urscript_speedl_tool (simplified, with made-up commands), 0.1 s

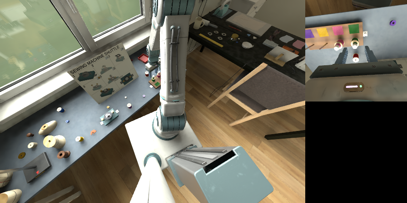R 5 645 549, 0 100 1, -74 1 -67, 52. Base. Camera 764, 0 91 43, 100 0 0

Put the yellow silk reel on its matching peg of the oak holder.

speedl(in_tool([0.005, 0.232, 0.011, 0.00, 0.00, 0.00]), a=5)
rq_move(135)
set_base([0.000, 0.000, 0.00])
